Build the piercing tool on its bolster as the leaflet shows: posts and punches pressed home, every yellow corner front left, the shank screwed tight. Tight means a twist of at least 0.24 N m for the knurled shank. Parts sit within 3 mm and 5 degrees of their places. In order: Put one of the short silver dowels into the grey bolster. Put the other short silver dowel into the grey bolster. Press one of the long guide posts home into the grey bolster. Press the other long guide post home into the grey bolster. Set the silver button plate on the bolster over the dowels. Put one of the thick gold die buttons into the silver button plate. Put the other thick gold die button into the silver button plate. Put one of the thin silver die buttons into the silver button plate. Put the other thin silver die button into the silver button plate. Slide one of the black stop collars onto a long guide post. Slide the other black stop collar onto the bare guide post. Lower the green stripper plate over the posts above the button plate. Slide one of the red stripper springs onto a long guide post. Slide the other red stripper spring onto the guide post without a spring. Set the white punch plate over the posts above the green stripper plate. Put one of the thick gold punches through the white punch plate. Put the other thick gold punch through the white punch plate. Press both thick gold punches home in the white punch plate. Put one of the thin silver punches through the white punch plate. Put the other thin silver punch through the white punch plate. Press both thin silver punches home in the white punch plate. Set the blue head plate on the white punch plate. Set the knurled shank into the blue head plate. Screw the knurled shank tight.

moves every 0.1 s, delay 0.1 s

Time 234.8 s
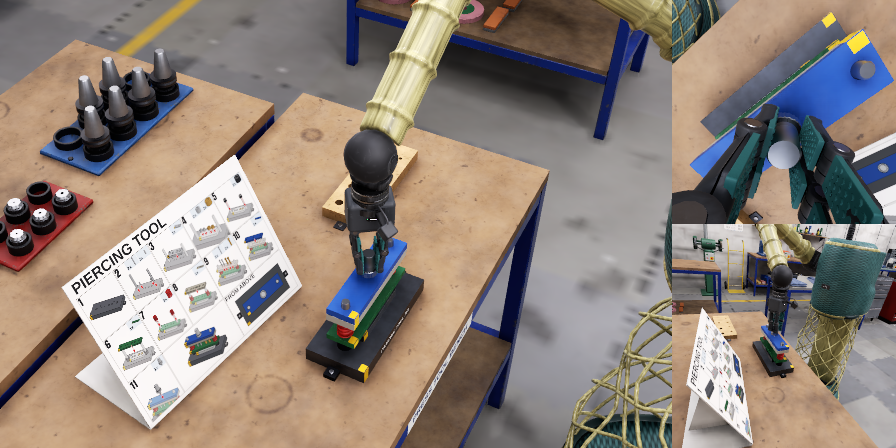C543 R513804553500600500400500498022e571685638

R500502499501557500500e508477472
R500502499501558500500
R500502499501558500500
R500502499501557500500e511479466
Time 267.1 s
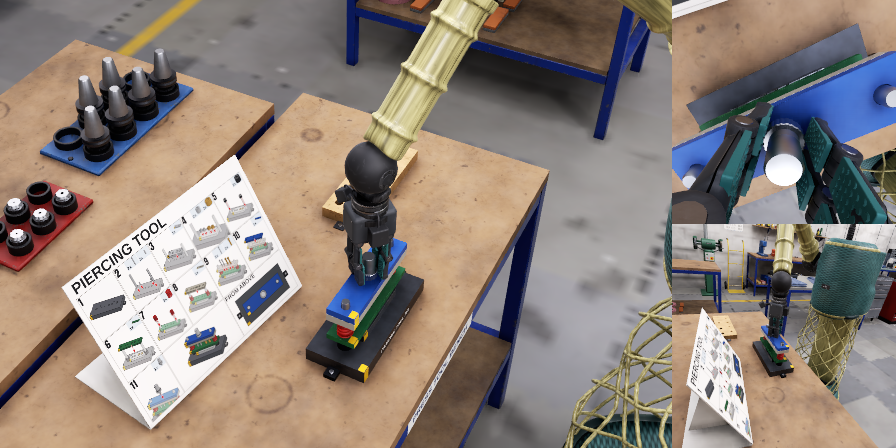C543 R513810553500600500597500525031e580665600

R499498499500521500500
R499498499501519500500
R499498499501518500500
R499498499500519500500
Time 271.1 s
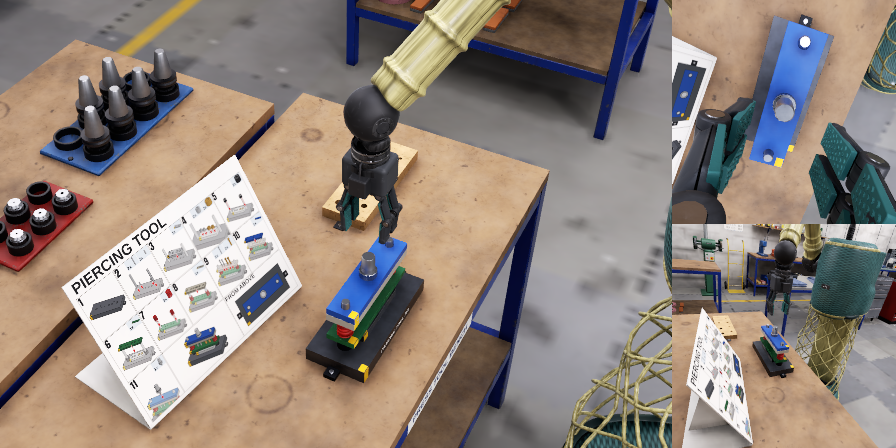C543 R513783552500600500589500454060e598649589

hold
hold
hold
hold
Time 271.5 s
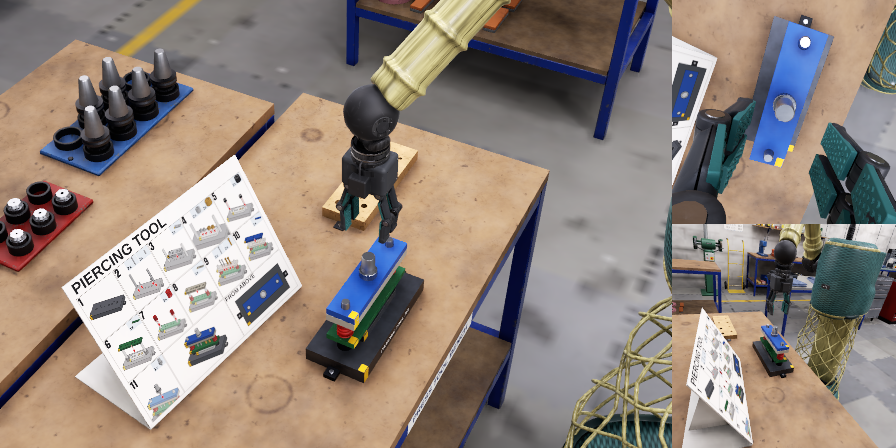C543 R513782552500600500589500454060e598649589

hold
hold
hold
hold
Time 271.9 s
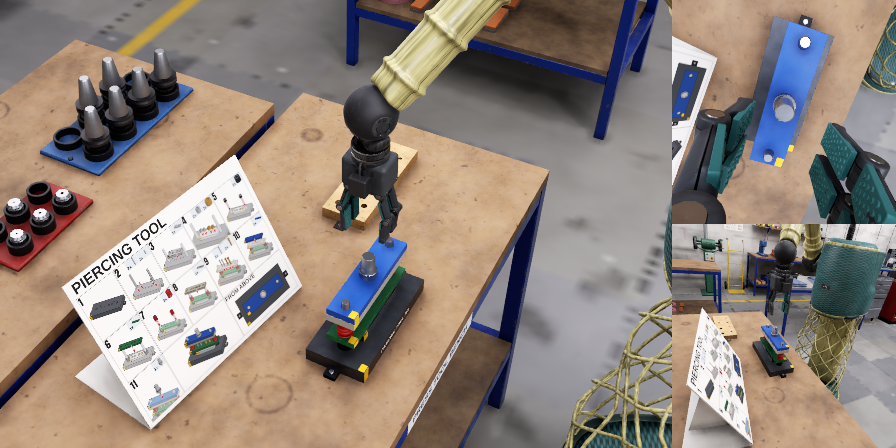C543 R513782552500600500589500454060e598649589

done
